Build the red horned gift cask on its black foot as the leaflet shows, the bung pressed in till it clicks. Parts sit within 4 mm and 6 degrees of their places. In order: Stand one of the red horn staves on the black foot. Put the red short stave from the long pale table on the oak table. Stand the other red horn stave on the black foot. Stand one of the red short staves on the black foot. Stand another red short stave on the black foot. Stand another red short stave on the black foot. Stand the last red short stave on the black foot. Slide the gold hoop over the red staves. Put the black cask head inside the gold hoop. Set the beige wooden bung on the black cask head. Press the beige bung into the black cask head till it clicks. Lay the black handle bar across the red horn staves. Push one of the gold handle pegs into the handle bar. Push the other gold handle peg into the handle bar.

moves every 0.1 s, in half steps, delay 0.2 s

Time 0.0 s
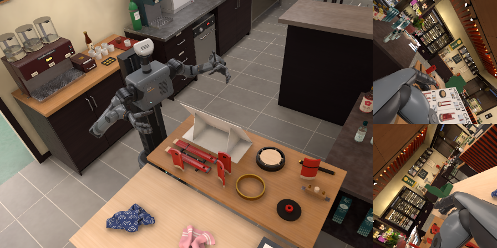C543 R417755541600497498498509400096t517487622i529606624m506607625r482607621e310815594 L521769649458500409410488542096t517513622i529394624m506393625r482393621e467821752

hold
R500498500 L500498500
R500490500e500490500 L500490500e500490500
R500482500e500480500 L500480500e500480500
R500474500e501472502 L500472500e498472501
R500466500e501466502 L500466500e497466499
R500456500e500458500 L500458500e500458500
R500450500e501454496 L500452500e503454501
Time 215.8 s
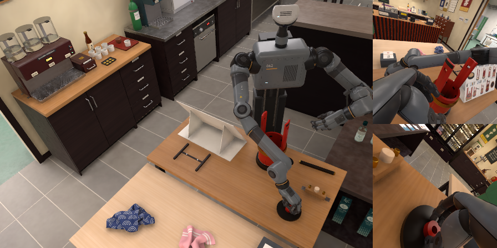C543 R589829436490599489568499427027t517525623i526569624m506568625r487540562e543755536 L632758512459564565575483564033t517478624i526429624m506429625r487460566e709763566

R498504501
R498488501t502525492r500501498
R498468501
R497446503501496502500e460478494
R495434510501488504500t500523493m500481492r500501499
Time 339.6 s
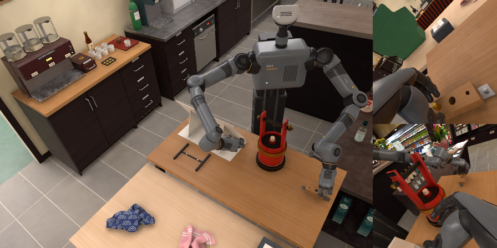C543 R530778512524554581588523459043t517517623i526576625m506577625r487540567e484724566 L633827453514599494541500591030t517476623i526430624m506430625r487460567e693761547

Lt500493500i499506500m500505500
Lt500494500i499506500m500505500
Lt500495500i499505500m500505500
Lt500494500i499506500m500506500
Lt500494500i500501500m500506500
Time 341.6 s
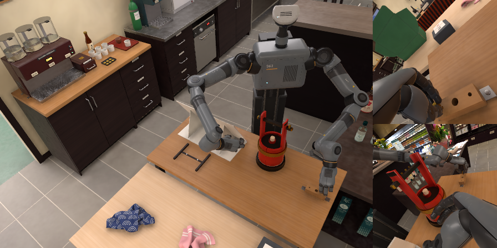C543 R530778512524554581588523459043t517517623i526576625m506577625r487540567e484724566 L633824453514599494541500591004t517463623i524444624m506441625r487460558e694761547

L480436504501500496500i500504499m500508497r500499499
L459428502501502489500r500499499
L437420499500504485500t500489496
L418426499501506483500t500488496m500508496r500499500
L410432501501508483500
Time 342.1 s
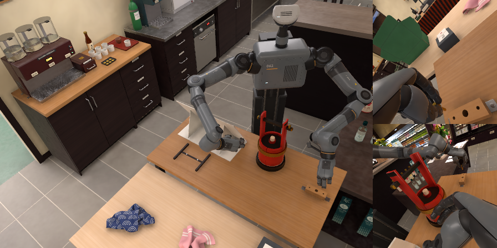C543 R531778512524554581588523459043t517517623i526576625m506577625r487540567e484724566 L627806454519598493542498591003t517463623i524445624m506442625r486458556e695755543

L406436508502508485500
L405440519500508485500
L407442531500510487500e435470468
L412442540501510491500e441468472
L417442549502510493500
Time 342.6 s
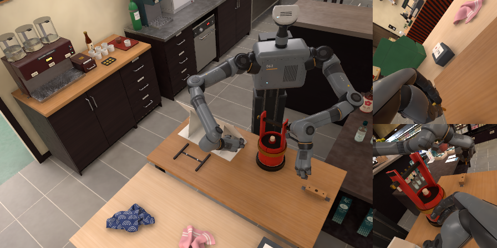C543 R530778512524554581588523459043t517517623i526576625m506577625r487540567e484724566 L604789456532595492547492588003t517463623i524445624m506442625r486457557e677748530

L421444556503512495500
L425444563501512497500
L432444570502512499500
L438444576502514499500
L443444579502514499500
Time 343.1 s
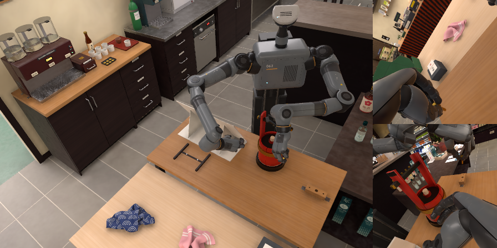C543 R530778512524554581588523459043t517517623i526576625m506577625r487540567e484724566 L580772472536592489556487582003t517463623i524445624m506442625r486457557e662741525

L447444584501514502500
L452446586501514504500e470484497
L457448589501514504500e472480496
L460448592502516506500
L467450594500516506500e480472496
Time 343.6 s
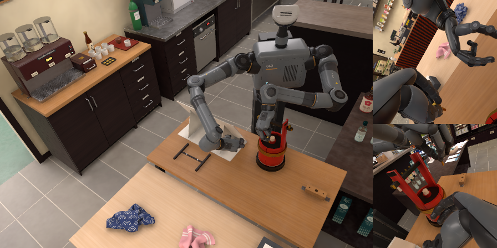C543 R530778512524554581588523459043t517517623i526576625m506577625r487540567e484724566 L565757495533593485567488573003t517463623i524445624m506442625r486457557e653737524

L472454597500516508500e491448490
L481460598500518508500e497446490
L491466597499520509500e504450492
L504482587500512506500e505456494
L516500572e511462496
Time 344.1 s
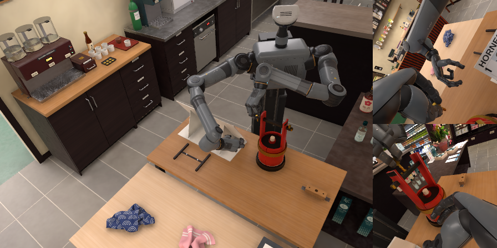C543 R530778512524554581588523459043t517517623i526576625m506577625r487540567e484725566 L556744521523595479579494561003t517463623i524445624m506442625r486457557e648727522

L526518542503502501500t500489496i500504498e522484497
L532530515
L523526501
hold
L500500500
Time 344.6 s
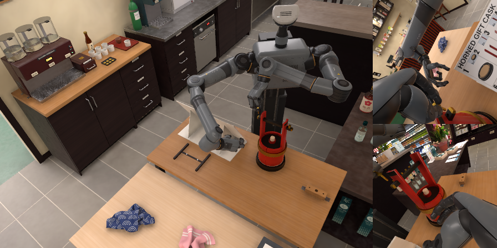C543 R530778512524554581588523459043t517517623i526576625m506577625r487540567e484725566 L562747535520596479582496557003t517463623i524446623m506442625r486457557e653721521

hold
hold
hold
L503504497498506494500
L505510496495514491500
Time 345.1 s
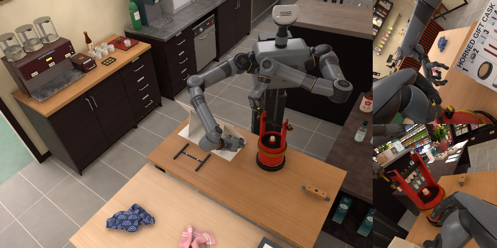C543 R530778512524554581588523459043t517517623i526576625m506577625r487540567e484724566 L562747535520596479582496557003t517463623i524446623m506442625r486457557e654721521

L506512498495516491500
L504510499496514493500
L504506499496510495500
L502502499499504498500
hold
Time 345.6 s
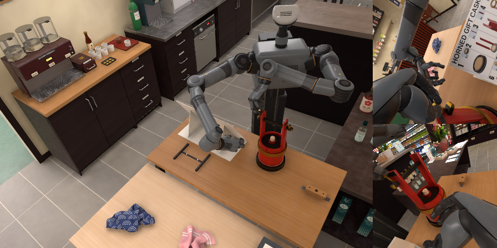C543 R530778512524554581588523459043t517517623i526576625m506577625r487540567e484724566 L563750533524593473587492548003t517463623i524446623m506442625r486457557e655721521

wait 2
L500502500
L500504500
L502506499
L502506499
L502506499
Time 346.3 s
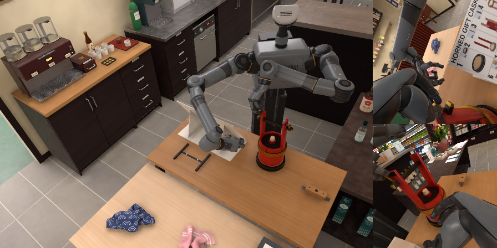C543 R530778512524554581588523459043t517517623i526576625m506577625r487540567e484724566 L563750533524593473588491547003t517463623i524446623m506442625r486457557e655721521

hold
hold
hold
L500502500
L502504499
L504506499504500507500
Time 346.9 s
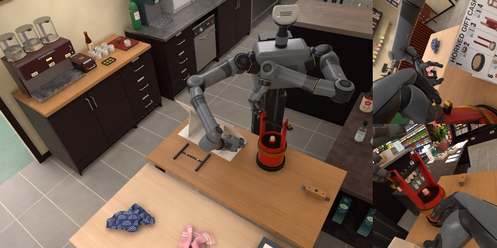C543 R530778512524554581588523459043t517517623i526576625m506577625r487540567e484724566 L564751533524593473588491547003t517463623i524446623m506442625r486457557e656721521

L507506496511500513500
L507506496510500512500
L506508498504500507500
L504510499504500505500
L502512499504500505500
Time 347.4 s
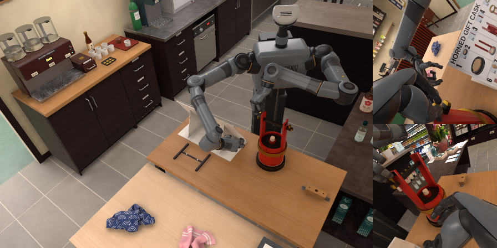C543 R530778512524554581588523459043t517517623i526576625m506577625r487540567e484724566 L564753533518596478588495547003t517463623i524446623m506442625r486457557e661725522

L502510499504500505500
L506508498503500503500
Lt500490497m500509496
L500502500
hold
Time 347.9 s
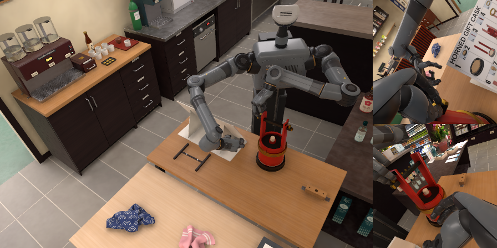C543 R530778512524554581588523459043t517517623i526576625m506577625r487540567e484724566 L565756532513597481588497547003t517463623i524446623m506442625r486457557e665729522

hold
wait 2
Lt500491497i500502499m500507496
Lt500497499i500501500m500503499
Lt500501500i500499500m500499500
Lt500501500i500499500m500499500
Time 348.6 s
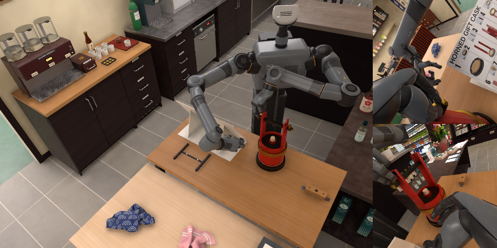C543 R530778512524554581588523459043t517517623i526576625m506577625r487540567e484724566 L565756532513597481588497547003t516463623i524446623m506442625r486457557e665729522

Lt500502500i500498500m500498500
Lt500502500i500497500m500498500
Lt500505500i501494501m500495500r500500501
Lt500507500i501491501m500493500r500501505
Li501492501m500495500r500503507
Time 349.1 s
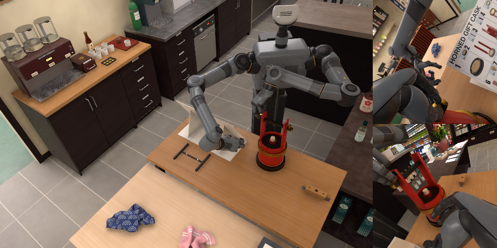C543 R530778512524554581588523459043t517517623i526576625m506577625r487540567e484724566 L565756532513597481588497547008t516466624i524444623m506440625r486457557e665729522

Lr500502507
Lr500501505
Li500499500
Lr500500502
hold
